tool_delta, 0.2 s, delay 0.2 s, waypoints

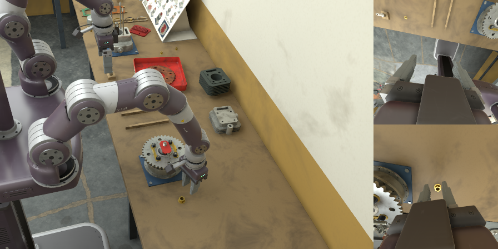R 108 1140 887, -1 100 0, 63 1 -78, 32. L -213 888 1224, 0 100 1, 32 1 -95, 94. Base. Camera 1199, 6 69 72, 100 -9 0

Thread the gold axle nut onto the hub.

R500500504500500500500 L500500500499499499500 B500501500
